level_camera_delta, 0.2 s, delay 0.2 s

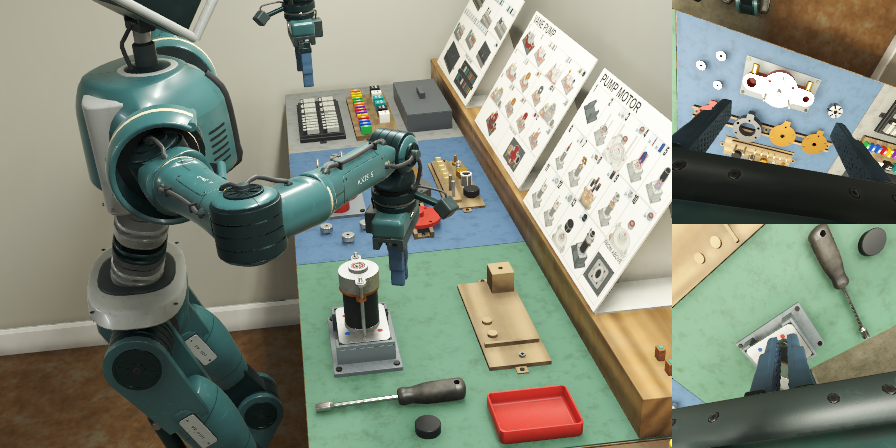R 46 683 1171, 1 100 1, -30 1 -95, 9. L -109 543 1815, 0 100 0, -16 0 99, 110. Base. Camera 845, -3 45 89, 100 8 0

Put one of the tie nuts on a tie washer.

R462476506499422500497 L500500500 B500500500
